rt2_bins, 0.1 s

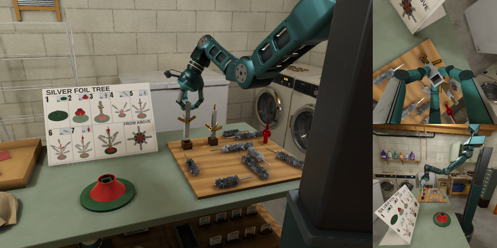R 547 339 205, 32 14 -94, 77 -62 17, 20, tips 0 -19 152, 14 8 150, -17 10 152. Base. Camera -461 260 526, 93 8 -37, 8 -100 1

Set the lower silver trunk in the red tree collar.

0 128 128 130 128 128 128 245 128 128 128 128 128 128 128 128 128 128 128 128
